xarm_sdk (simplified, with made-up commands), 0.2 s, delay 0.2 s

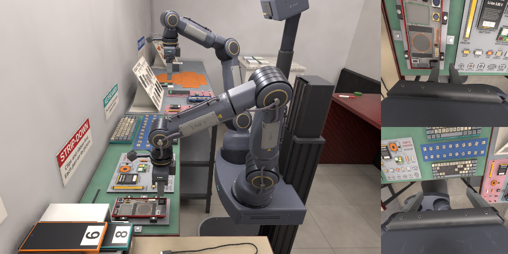R 395 -206 325, 0 0 -100, 0 -100 0, 110. L 408 256 56, 3 -11 -99, -1 -99 11, 23. Base. Camera 355 907 604, -5 -90 -44, -100 4 3
right.set_servo_cartesian([394.8, -205.8, 324.8, -179.9, 0.1, -0.1])
right.set_gripper_position(850)
left.set_servo_cartesian([408.1, 256.2, 55.9, 173.4, -1.8, -0.2])
left.set_gripper_position(178)
base.move(0.0, 0.0, 0.0)

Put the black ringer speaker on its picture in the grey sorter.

right.set_servo_cartesian([394.9, -205.9, 324.7, -180.0, 0.0, -0.1])
left.set_servo_cartesian([403.2, 285.7, 53.0, 172.1, -0.3, -0.3])
base.move(-0.1, 0.1, 0.0)
